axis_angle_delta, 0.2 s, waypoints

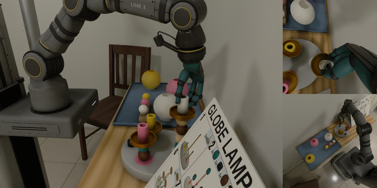R 526 -153 185, -32 -28 -90, 67 60 -43, 25, tips 13 19 104, 18 57 105, 3 57 105. Base. Camera 479 -659 410, -12 92 -38, 99 12 -3

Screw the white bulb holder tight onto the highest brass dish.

position: 0.0 -0.1 0.0; rotation: -0.02 0.00 -1.00 32.5; gripper: 1.0; thumb: 0.2 2.2 -0.7; index: -0.1 -1.7 -0.6; middle: 0.1 -0.9 -0.3
base: 0.0 0.0 0.0
